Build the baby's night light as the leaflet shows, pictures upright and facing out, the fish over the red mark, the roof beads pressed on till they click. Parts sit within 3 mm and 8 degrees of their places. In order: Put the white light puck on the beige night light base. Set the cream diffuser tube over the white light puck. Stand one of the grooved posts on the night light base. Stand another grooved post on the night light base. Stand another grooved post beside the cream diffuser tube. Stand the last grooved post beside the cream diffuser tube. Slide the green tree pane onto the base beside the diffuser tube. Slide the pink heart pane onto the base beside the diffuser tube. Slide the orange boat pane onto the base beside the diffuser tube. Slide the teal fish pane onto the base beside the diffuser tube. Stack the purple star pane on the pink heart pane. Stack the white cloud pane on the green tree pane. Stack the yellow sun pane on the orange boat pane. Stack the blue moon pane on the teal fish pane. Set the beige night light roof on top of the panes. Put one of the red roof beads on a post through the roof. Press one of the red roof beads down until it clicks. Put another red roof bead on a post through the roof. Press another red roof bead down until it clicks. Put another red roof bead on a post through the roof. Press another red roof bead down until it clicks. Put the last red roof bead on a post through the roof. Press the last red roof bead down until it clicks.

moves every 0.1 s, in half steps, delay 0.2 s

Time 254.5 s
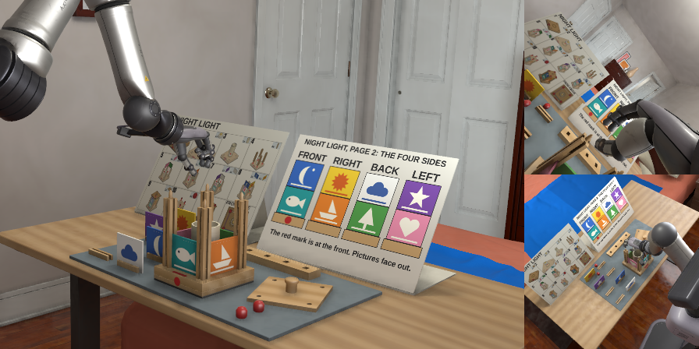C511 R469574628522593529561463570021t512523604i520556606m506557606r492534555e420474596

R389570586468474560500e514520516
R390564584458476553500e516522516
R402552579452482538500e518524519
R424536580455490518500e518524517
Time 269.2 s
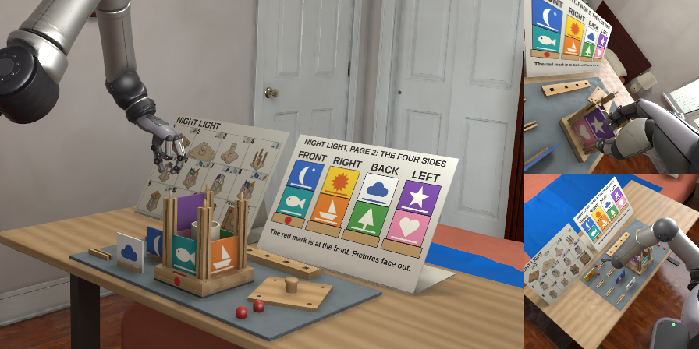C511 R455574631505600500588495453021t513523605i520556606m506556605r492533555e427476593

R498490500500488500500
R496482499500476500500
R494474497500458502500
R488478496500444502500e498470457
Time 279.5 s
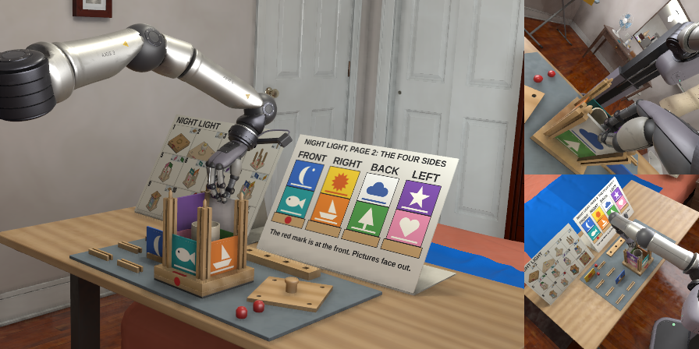C511 R484586622497600498426497433000t513532605i520544606m506545605r492535548e444512607

R498492498t500498500i500501500m500501500
R498488500t500497500i500505501m500503500
R496478499t500497500i500505500m500504500
R496466499t500493499i500509499m500508499r500499502
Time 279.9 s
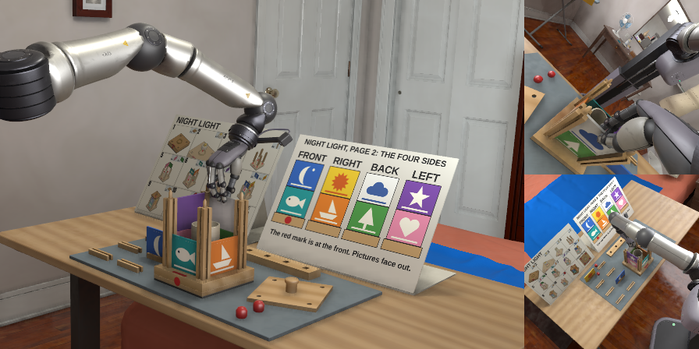C511 R484586622497600499426497433003t513530605i520545606m506546606r492535548e444512607

R496458497t500493500i500511500m500508500r500499504
R498458498t500495499i500507499m500506500r500499505
R498470498r500499505
hold
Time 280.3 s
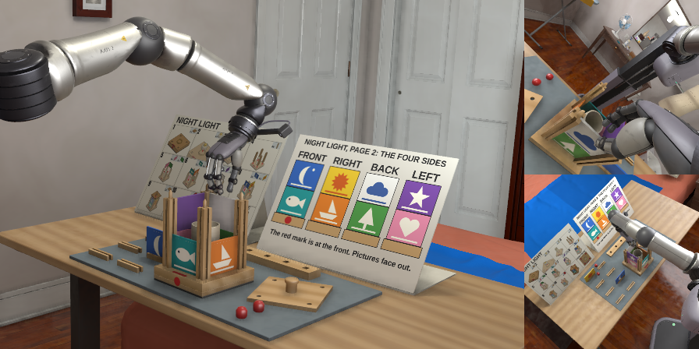C511 R484580622497600499426497433020t513523605i520557606m506555605r492534551e443508606

Rr500500502
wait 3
R498500498500494500500
R499502494500484500500e498494498
R501504490500470500500e501490496
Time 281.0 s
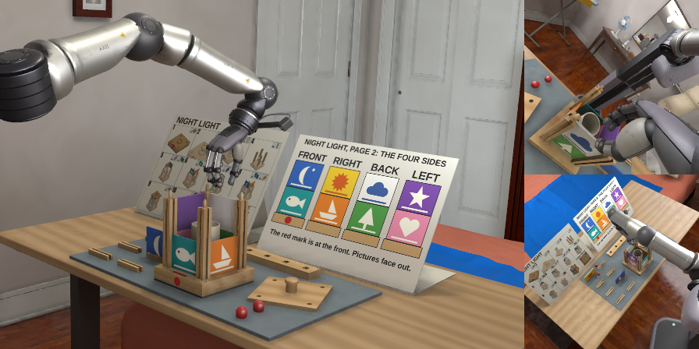C511 R484578622497600499426497433021t513522604i520557605m506556605r492534555e443507606

R504504488500454500500e501482494
R507504491500438502500e501478490
R510502499500422502500e502474488
R513500512502408502500e500470486
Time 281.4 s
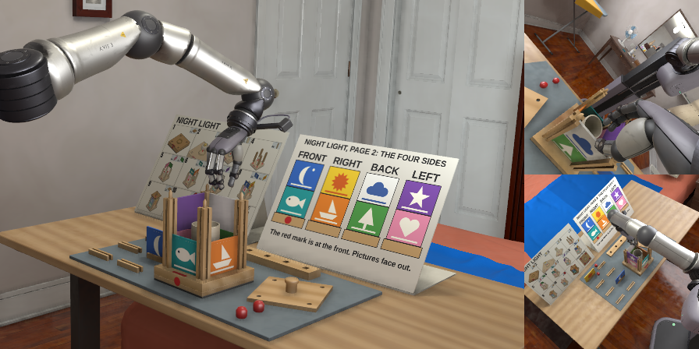C511 R485579621497600498439496421021t513522604i520557605m506556605r492534555e442505605

R513496526504398503500e498466486
R512488544504390503500e496464483
R512482560506388501500e498466484
R508476572506390499500e496466483
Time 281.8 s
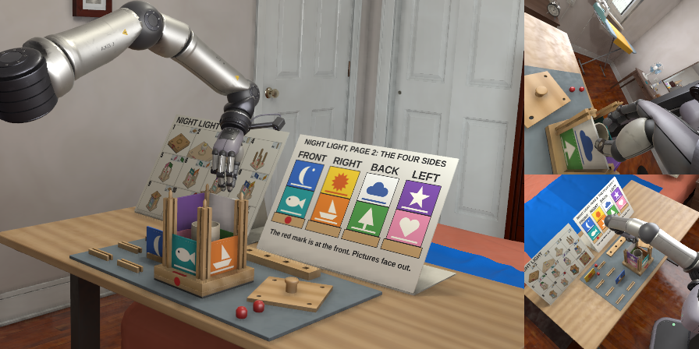C511 R487580623496600497487497401021t513522604i520557605m506556605r492534555e442500603

R504470577506398497500e498470486
R500468577505410495500e496474487
R495470566503426494500e497480490
R495476550503448496500e497486492
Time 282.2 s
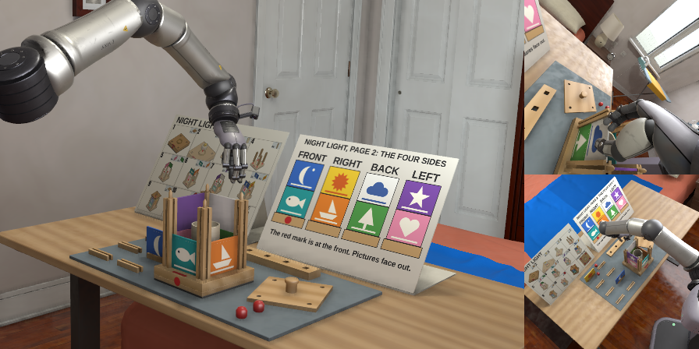C511 R489577632497600499540500408021t513522604i520557605m506556605r492534555e442496601

R496484530503470496500e499490494
R496492514502486498500
hold
hold
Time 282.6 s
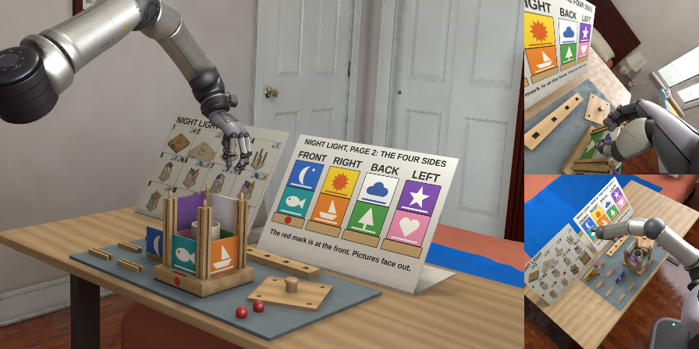C511 R489573642500600500569500428022t513522604i520557605m506556605r492534555e442493599

hold
R498480498
R498462498
R498438498
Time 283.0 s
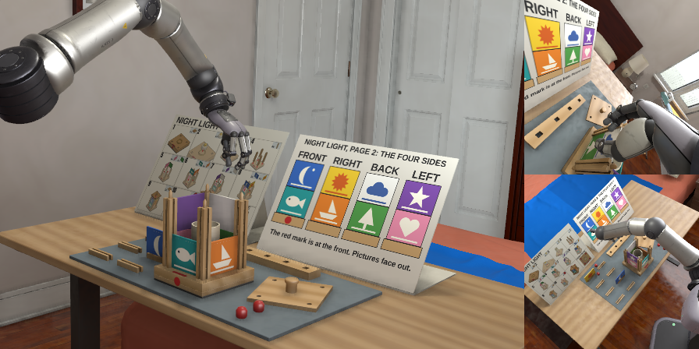C511 R488573642500600500570500429022t513522604i520557605m506556605r492534555e442493599

R496426499
R496428499
R496442497
R498464498
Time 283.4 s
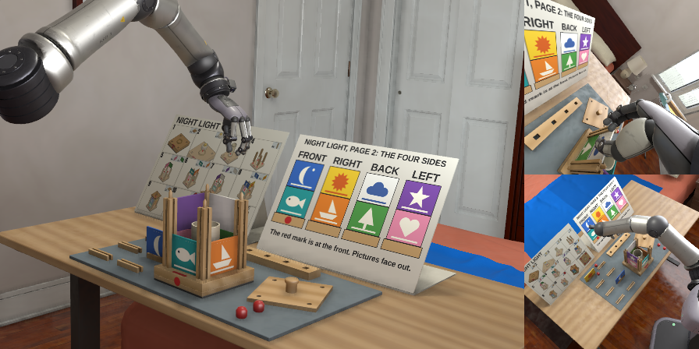C511 R488562643500600500570500429022t513522604i520557605m506556605r492534555e440488596

hold
hold
hold
hold
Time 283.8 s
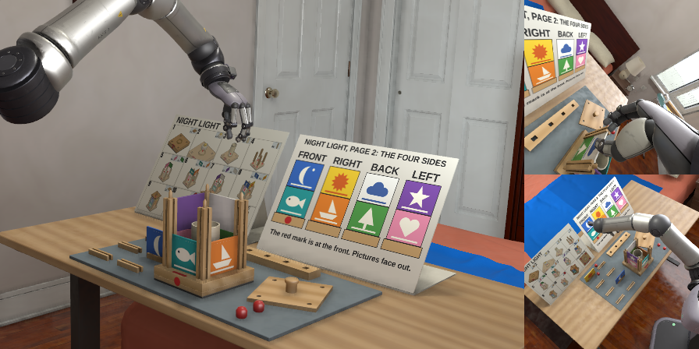C511 R488558642500600500570500429022t513522604i520557605m506556605r492534555e439486595

R496500501500498500500
R493508509498492500500e508508503
R487524522495480503500e511518508
R478546541493464505500e514532516
R467568562491446509500e515546524
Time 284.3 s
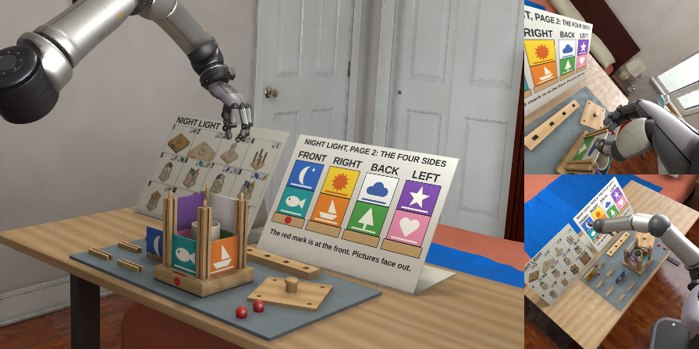C511 R488559644499600499573500432022t513522604i520557605m506556605r492534555e440487596

R453588580490430511500e516560528
R437602594492418513500e520572531
R425612603494408513500e522584529
R415614605498402514500e524592528
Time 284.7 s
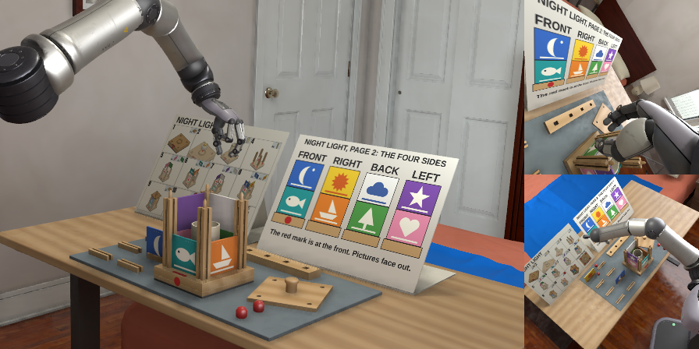C511 R481572655495600492592501461022t513522604i520557605m506556605r492534555e443496601

R411612605502400514500e523598523
R411602601506402513500e522598513
R416590593511408510500e521600507
R430576585515416506500e523602497
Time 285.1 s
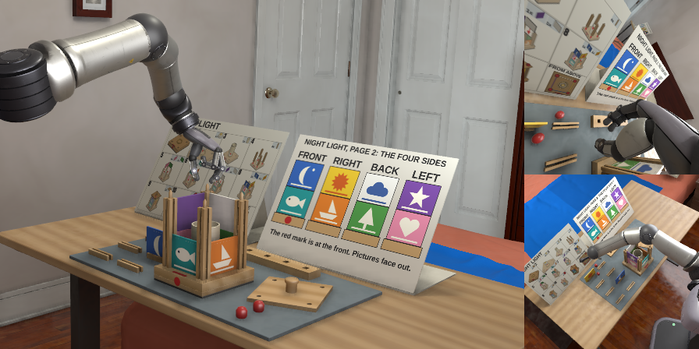C511 R467591672493599487598509515022t513522604i520557605m506556605r492534555e446512605

R446562573518426502500e521592493
R464548560518436498500
R478536545517448494500
R487526535515458492500e515564480
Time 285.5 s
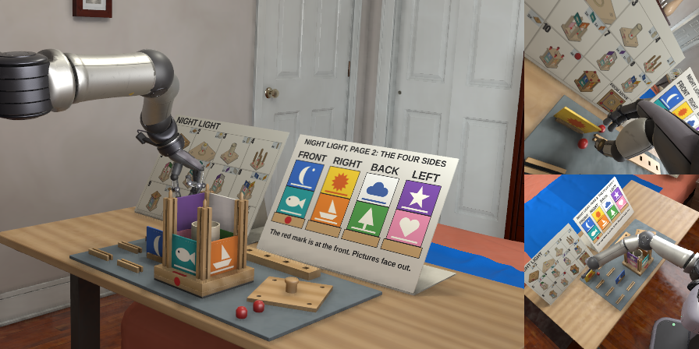C511 R458602685495600492582509556022t513522604i520557605m506556605r492534555e449527605

R495518524513470494500e517562478
R504512513509482495500e515552480
R505504507506490497500
hold
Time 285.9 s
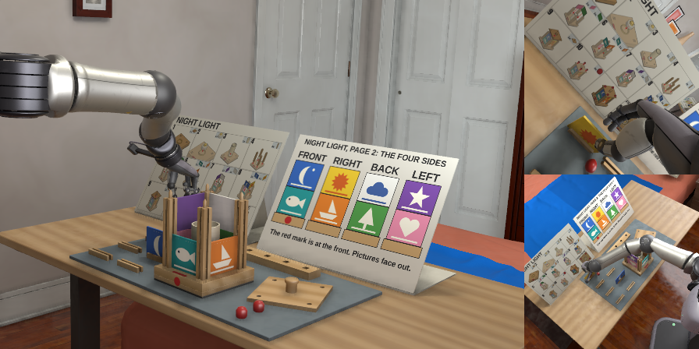C511 R457606690499600498569502572022t513522604i520557605m506556605r492534555e450536603

hold
hold
hold
hold
hold
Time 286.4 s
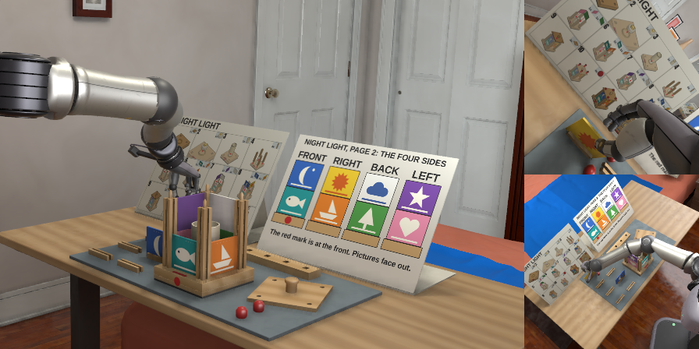C511 R457607691500600500568500574022t513522604i520557605m506556605r492534555e451537602

R498508498t500504500i500496500m499494500
R498518498500502498500
R499526496t500504500i500495500m500494499
R498526498t500503500i500495500m500494499
Rt500503500i500495500m500495500
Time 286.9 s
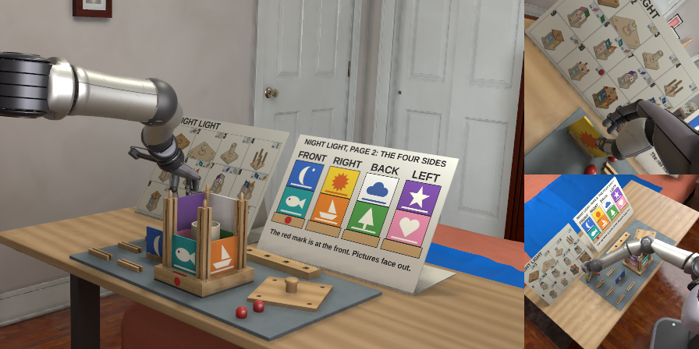C511 R457609690500600500568500573013t513526604i520553605m505551605r492534555e450538603

R498508500t500503500i500495500m500496500
Rt500503500i500495500m500496500
Rt499504500i500495500m500496500
Ri499495500
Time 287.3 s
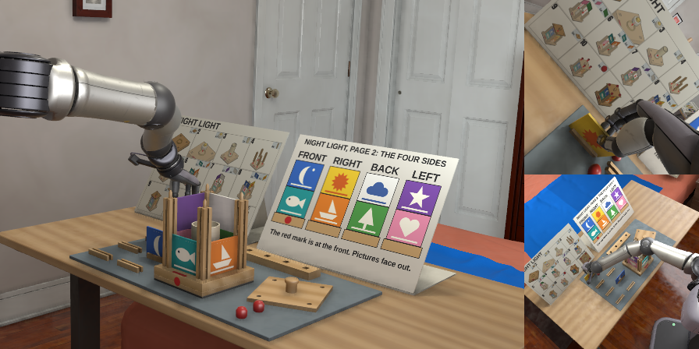C511 R457612690500600500568500573004t513529604i520547605m505545605r492534555e449539603

Rt500502499i499499499m500499499
Rt501506498i499498498m500497498r500500498
hold
Rt501508498i499497499m500496498r500500498
